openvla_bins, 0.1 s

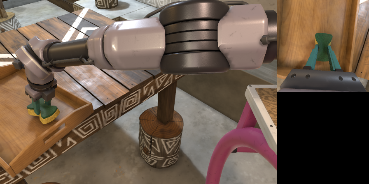R -317 51 747, -30 56 77, 58 -54 61, 31. Camera 570, -2 -76 -65

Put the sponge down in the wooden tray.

128 131 131 128 128 128 84
